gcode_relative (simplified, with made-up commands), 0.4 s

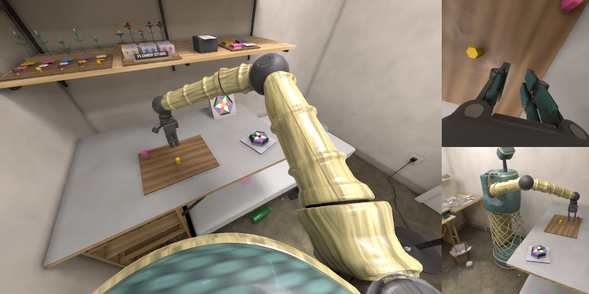R 796 142 85, 0 0 -100, 93 37 0, 32. Base. Head -10 44. Camera 131 -15 653, 71 -13 -70, -18 -98 0

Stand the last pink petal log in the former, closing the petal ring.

G91 G1 X-2.2 Y92.3 Z0.7 A0.2 B-0.2 C-1.2 S32.4
